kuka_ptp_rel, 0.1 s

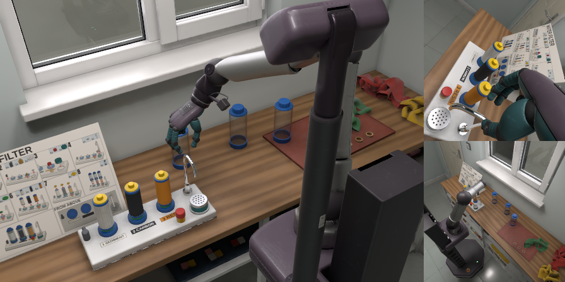R joints 39 27 62 102 13 50 -74, 460 178 1050, 0 0 -100, 11 99 0, 30, tips 15 24 124, 24 70 125, 7 69 126, -10 40 66, -22 39 59. Torso joints 666. Base. Camera -507 595 1868, 70 -37 -61, -49 -87 -4

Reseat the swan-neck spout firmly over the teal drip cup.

PTP_REL {A1 0.07, A2 0.04, A3 -0.01, A4 0.21, A5 0.02, A6 -0.18, A7 -0.14}
GRIP(30.4)
